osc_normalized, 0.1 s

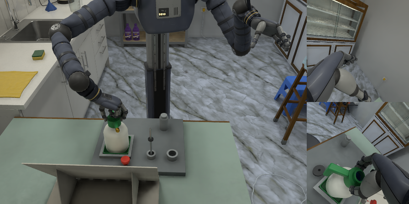R 499 -341 198, 0 0 -100, 8 100 0, 46, tips 15 17 124, 24 78 125, 5 77 125, -10 40 61, -21 39 55. L 576 253 481, 78 -36 -52, -48 -87 -12, 96, tips 15 12 123, 21 -106 124, 4 -106 125, -13 -107 122, -28 -104 102. Base. Camera 1365 -366 899, -79 18 -59, 23 97 -2

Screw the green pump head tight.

[0.002, -0.003, 0.000, 0.001, -0.002, -0.281, 0.36, -0.002, -0.012, 0.006, 0.006, 0.006, 0.000, 0.000, 0.000, 0.000, 0.000, 0.000, 0.000, 0.001, 0.000, -0.008, 0.000, 0.000, 0.000, 0.000, 0.000, 0.000, -1.00, 0.000, 0.000, 0.000, 0.000, 0.000, 0.000, 0.000, 0.000, 0.000, 0.000, 0.000, 0.000, 0.000, 0.000, 0.000, 0.000, 0.000, 0.000]
